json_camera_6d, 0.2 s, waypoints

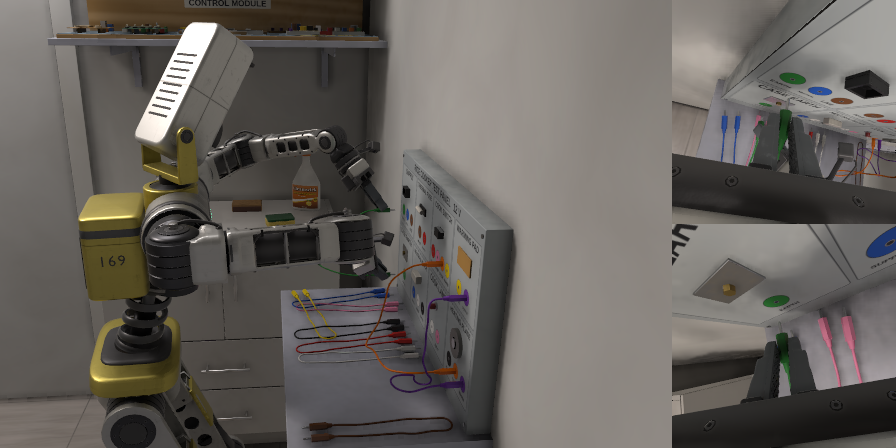R 116 121 1492, 52 53 67, 9 75 -65, 11. L 113 -44 1488, 60 80 -3, 10 -10 -99, 11. Base. Camera 685, 1 -95 -32
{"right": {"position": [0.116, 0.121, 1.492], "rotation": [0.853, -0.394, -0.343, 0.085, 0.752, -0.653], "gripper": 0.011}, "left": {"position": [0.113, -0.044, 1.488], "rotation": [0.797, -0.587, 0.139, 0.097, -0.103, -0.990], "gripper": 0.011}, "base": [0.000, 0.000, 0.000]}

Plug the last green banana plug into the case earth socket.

{"right": {"position": [0.116, 0.121, 1.492], "rotation": [0.852, -0.395, -0.342, 0.086, 0.751, -0.655], "gripper": 0.000}, "left": {"position": [0.113, -0.044, 1.488], "rotation": [0.797, -0.587, 0.139, 0.097, -0.102, -0.990], "gripper": 0.000}, "base": [0.000, 0.000, 0.000]}
